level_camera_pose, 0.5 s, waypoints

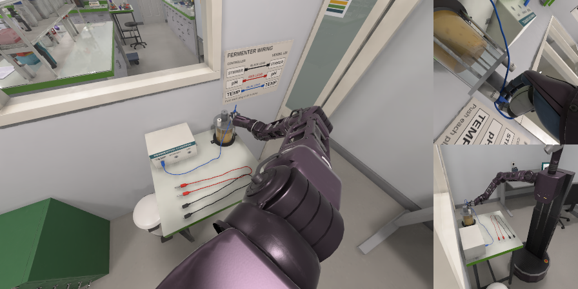R 98 501 623, -19 1 98, -98 1 -19, 8, tips 9 29 104, 17 49 105, 4 49 105, -8 34 48, -18 34 43. Base. Head -48 51. Camera 704, 0 77 64, 100 0 0
R525625406481501598402501481008t500500500i500500500m500500500r500500500l500500500 B500500500 E500500

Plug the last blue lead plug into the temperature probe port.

R525624406481503598402501481000t508536479i499481491m499481489r499502499l500501499 E501500
